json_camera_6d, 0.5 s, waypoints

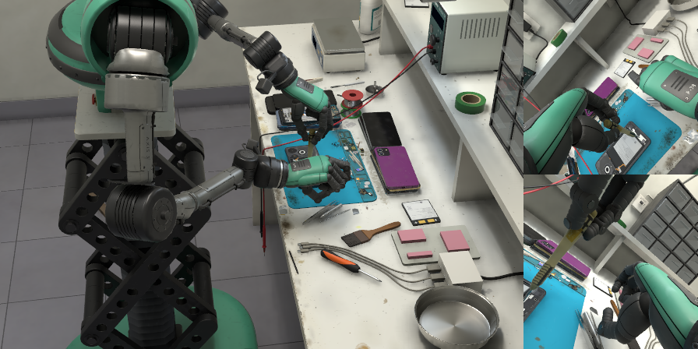R 162 35 1797, 62 59 52, 77 -57 -27, 16, tips 17 25 106, 17 68 107, 6 44 74, -10 41 66, -21 39 60. L 105 -83 1830, 2 80 59, -99 -8 13, 5, tips 15 -38 124, 24 -57 125, 7 -58 125, -10 -43 56, -22 -42 51. Base. Camera 1888, -1 -81 -58
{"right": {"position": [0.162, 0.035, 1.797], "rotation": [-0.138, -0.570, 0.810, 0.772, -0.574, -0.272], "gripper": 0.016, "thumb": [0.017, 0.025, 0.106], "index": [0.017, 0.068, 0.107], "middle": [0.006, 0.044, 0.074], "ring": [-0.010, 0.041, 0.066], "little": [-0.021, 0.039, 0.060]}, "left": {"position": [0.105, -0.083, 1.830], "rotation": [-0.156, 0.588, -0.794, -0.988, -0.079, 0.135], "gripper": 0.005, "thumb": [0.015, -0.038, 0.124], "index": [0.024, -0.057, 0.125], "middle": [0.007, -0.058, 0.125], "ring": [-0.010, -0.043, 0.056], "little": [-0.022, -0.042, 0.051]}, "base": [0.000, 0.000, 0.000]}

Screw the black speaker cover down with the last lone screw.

{"right": {"position": [0.162, 0.036, 1.797], "rotation": [-0.138, -0.570, 0.810, 0.772, -0.574, -0.272], "gripper": 0.016, "thumb": [0.017, 0.025, 0.107], "index": [0.017, 0.068, 0.108], "middle": [0.006, 0.044, 0.074], "ring": [-0.010, 0.041, 0.066], "little": [-0.021, 0.039, 0.060]}, "left": {"position": [0.105, -0.081, 1.831], "rotation": [0.379, 0.554, -0.741, -0.925, 0.240, -0.295], "gripper": 0.000, "thumb": [0.016, -0.047, 0.121], "index": [0.023, -0.052, 0.123], "middle": [0.006, -0.053, 0.123], "ring": [-0.010, -0.043, 0.056], "little": [-0.022, -0.042, 0.051]}, "base": [0.000, 0.000, 0.000]}
